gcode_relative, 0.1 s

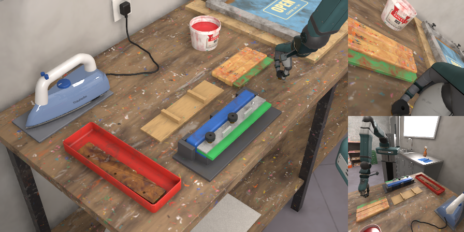R 680 69 32, 0 0 -100, 100 8 0, 11, tips 15 29 124, 16 65 125, 7 44 70. Base. Camera -442 640 955, 72 -14 -67, -20 -98 -1

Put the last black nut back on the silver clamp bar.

G91 G1 X-0.8 Y0.7 Z16.0 A0.0 B0.0 C0.0 S0.0
M100 (middle) 0.0 0.1 -1.7
